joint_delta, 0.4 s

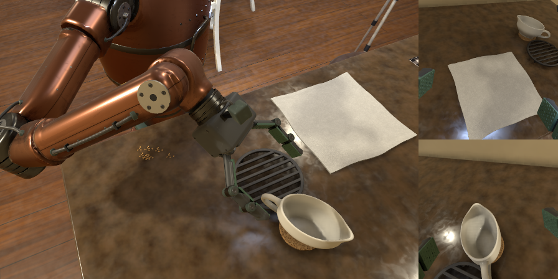R joints -3 74 32 118 -119 73 29, 547 -517 201, 79 -16 -60, -20 -98 0, 138. L joints 91 67 -78 79 -36 55 -61, 677 90 291, 20 -78 -60, -98 -21 -6, 138. Torso joints 396. Camera 525 -819 679, -22 58 -78, 94 34 -1

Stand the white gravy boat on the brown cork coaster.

done
